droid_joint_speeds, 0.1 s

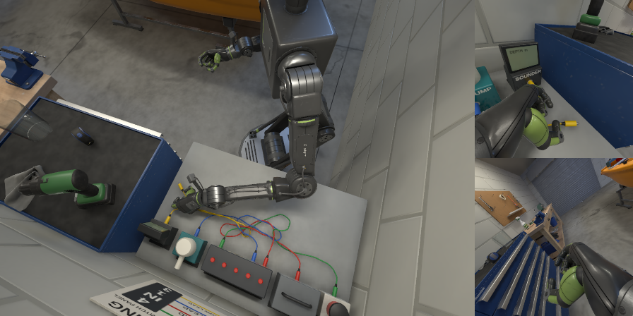R joints -40 12 0 136 -2 -20 91, 357 -188 142, 70 65 -29, 68 -73 -2, 15, tips 17 25 107, 17 68 107, 6 44 74, -10 40 66, -21 39 59. L joints -2 45 -1 93 52 -38 52, 508 381 51, 37 -59 -72, -80 -59 8, 15, tips 17 -26 106, 17 -68 107, 6 -43 74, -10 -40 66, -22 -39 59. Torso joints 475. Base. Camera 240 635 954, 2 -39 -92, -99 13 -7

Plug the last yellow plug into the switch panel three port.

[0.00, 0.00, 0.00, 0.00, 0.00, 0.00, 0.00, 0.84, 0.000, 0.000, 0.000, 0.000, 0.000, 0.000, 0.000, 0.000, 0.000, 0.000, 0.000, 0.000, 0.000, 0.000, 0.000, 0.09, 0.23, -0.27, -0.11, 0.61, 0.20, -0.87, 0.84, 0.000, 0.000, 0.000, 0.000, 0.000, 0.000, 0.000, 0.000, 0.000, 0.000, 0.000, 0.000, 0.000, 0.000, 0.000, 0.000, 0.000, 0.000, 0.00]
